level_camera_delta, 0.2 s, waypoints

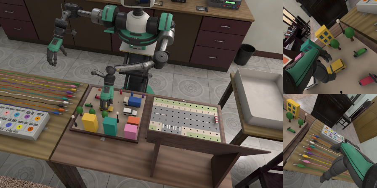R -490 767 994, 0 100 -1, -37 -1 -93, 96, tips 15 -12 123, 21 106 124, 4 106 125, -13 107 122, -28 104 102. L -177 916 753, 0 100 0, 18 0 98, 46, tips 15 -16 124, 23 -77 125, 6 -77 125, -10 -40 66, -21 -39 60. Base. Camera 1790, 4 73 68, 100 -5 0

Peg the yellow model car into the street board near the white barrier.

R500500500t500500500i500500500r500500500l500500500 L499502500500500500499t500500500i500500500m500500500r500500500l500500500
